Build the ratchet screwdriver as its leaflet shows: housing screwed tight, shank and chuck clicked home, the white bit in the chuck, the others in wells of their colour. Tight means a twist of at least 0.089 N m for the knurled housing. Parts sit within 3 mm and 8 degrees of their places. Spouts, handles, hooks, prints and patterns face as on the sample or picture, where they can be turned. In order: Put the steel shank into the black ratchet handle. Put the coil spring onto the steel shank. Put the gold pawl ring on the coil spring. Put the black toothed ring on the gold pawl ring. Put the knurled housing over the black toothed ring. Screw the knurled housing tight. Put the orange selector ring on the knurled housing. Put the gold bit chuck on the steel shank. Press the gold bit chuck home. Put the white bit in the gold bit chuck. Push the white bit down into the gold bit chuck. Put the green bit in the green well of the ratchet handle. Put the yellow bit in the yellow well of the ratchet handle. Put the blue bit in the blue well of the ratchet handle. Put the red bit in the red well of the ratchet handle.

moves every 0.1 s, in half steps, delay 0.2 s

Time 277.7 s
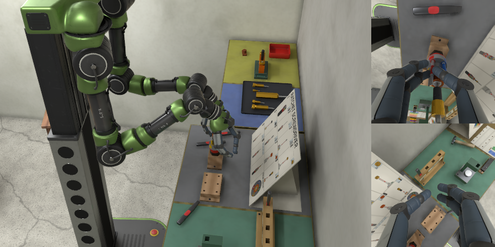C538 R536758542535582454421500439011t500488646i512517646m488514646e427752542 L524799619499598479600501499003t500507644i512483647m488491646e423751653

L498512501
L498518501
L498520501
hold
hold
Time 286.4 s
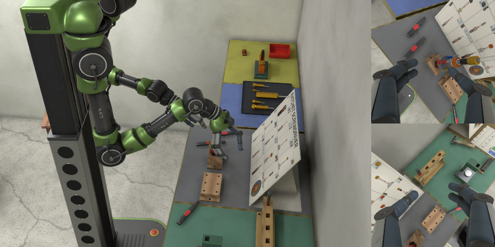C538 R536758542535582454421500439060t500461646i512538646m488538646e427752542 L507792625556582506562462432059t500539645i512462647m488462647e389739673

L495508529429450527500
L496508527433454526500
L495506523446462521500
L497504518457470516500
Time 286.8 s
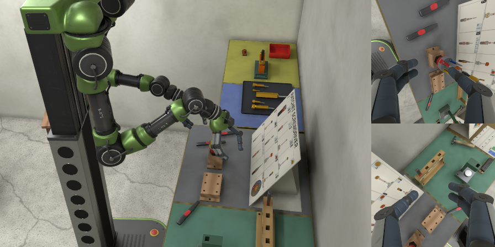C538 R536758542535582454421500439060t500461646i512538646m488538646e427752542 L507793629544589485584454471059t500539645i512462647m488462647e385739663

L497502511474482510500
L498502507487490504500
hold
hold
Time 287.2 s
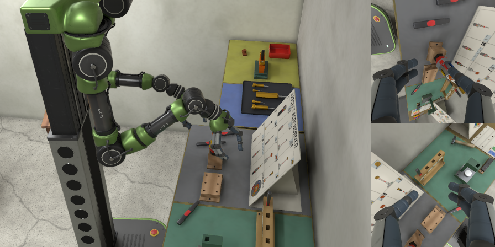C538 R536758542535582454421500439060t500461646i512538646m488538646e427752542 L506794631539587469591459498059t500539645i512462647m488462647e383739655

hold
hold
hold
hold
